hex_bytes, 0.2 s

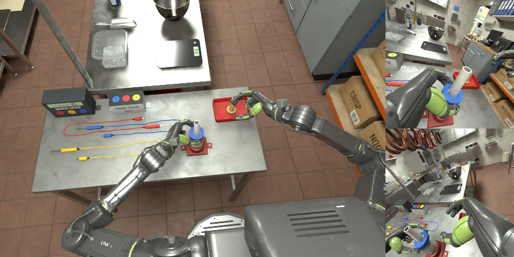R 145 762 448, -82 56 -7, -9 -1 100, 47, tips 15 16 124, 24 77 125, 6 77 125, -10 40 66, -21 39 60. L 0 857 397, 79 58 19, 24 0 -97, 50, tips 16 -14 124, 25 -78 125, 7 -79 125, -10 -41 57, -22 -42 51. Base. Camera 995, -1 90 44, 100 1 0

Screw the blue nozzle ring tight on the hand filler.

7FC8007FA8008008008288008008008008008008008008008008008008008008007FE7F67FD6758048F2A3B800800800800800800800800800800800800800800800800800800
